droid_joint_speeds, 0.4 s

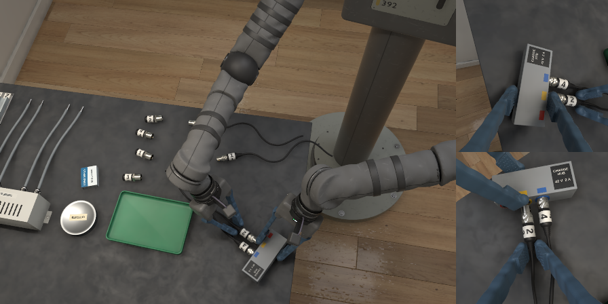R joints 44 21 -15 64 90 -118 -27, 656 -251 18, 10 42 -90, 97 -26 -1, 11. L joints 73 1 -93 62 -138 61 42, 674 -140 33, 43 -31 -85, -27 -94 21, 49. Camera 956 -63 1167, -38 -22 -90, -37 93 -7

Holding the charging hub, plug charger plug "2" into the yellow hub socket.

[0.01, -0.02, -0.01, 0.01, -0.01, 0.01, 0.02, 1.00, 0.00, 0.00, 0.00, 0.00, 0.00, 0.00, 0.00, 0.68]
